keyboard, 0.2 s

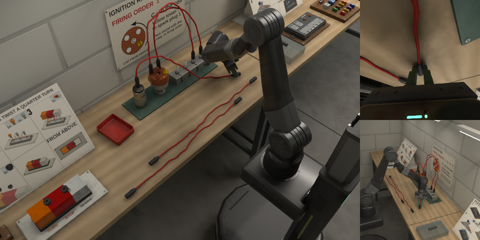R 235 1101 1209, 43 90 9, -22 1 98, 15. Base. Camera 1118, -2 77 64, 100 3 0

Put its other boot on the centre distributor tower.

> a1 r7 i1 e1 j1 x15
